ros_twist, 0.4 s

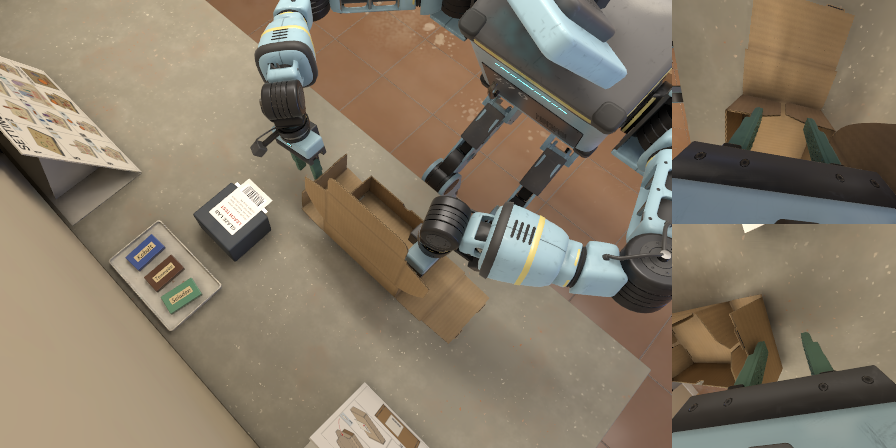R 538 -256 64, -1 28 -96, 1 -96 -28, 48. L 530 69 77, 0 0 -100, 100 -1 0, 58. Base. Camera 891 161 1039, -28 -27 -92, -70 71 1

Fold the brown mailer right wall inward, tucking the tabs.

right_twist: {linear: {x: -0.002, y: 0.125, z: 0.048}, angular: {x: 0.25, y: -0.01, z: -0.01}}
right_gripper: {position: 0.048}
left_twist: {linear: {x: 0.000, y: 0.000, z: 0.000}, angular: {x: 0.00, y: 0.00, z: 0.00}}
left_gripper: {position: 0.059}
cmd_vel: {linear: {x: 0.000, y: 0.000}, angular: {z: 0.000}}
